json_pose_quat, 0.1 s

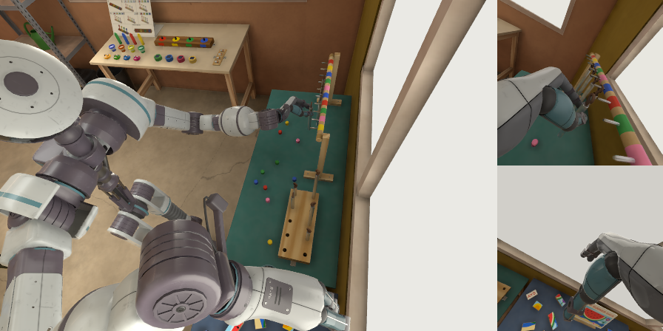R 710 -263 745, 0 0 -100, 100 0 0, 119, tips 21 -14 152, 30 130 154, 6 130 155. L 648 622 280, 83 22 -51, 26 -96 0, 1, tips 21 -44 153, 24 -75 154, 9 -56 78. Base. Camera 717 -313 1253, -24 50 -83, 96 26 -13
{"right": {"position": [0.710, -0.263, 0.745], "rotation": [0.001, 0.707, 0.708, 0.001], "gripper": 0.119, "thumb": [0.021, -0.014, 0.152], "index": [0.030, 0.130, 0.154], "middle": [0.006, 0.130, 0.155]}, "left": {"position": [0.648, 0.622, 0.280], "rotation": [0.064, -0.860, -0.116, -0.493], "gripper": 0.001, "thumb": [0.021, -0.044, 0.153], "index": [0.024, -0.075, 0.154], "middle": [0.009, -0.056, 0.078]}, "base": [0.000, 0.000, 0.000]}

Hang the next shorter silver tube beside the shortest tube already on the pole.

{"right": {"position": [0.710, -0.264, 0.745]}, "left": {"position": [0.650, 0.626, 0.280], "rotation": [0.066, -0.859, -0.117, -0.493], "gripper": 0.000, "thumb": [0.022, -0.051, 0.150], "index": [0.025, -0.068, 0.152]}}
